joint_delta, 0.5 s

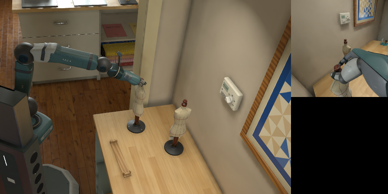R joints 66 1 102 18 64, 335 -530 337, 71 -28 -64, -37 -93 -1, 12, tips 23 29 123, 16 67 125, 7 44 64. Torso joints 482. Base. Camera -915 -902 1330, 74 20 -64, 34 -93 10

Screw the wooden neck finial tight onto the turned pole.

R515460516523499518t493486501i499512500m499499509 B500500500
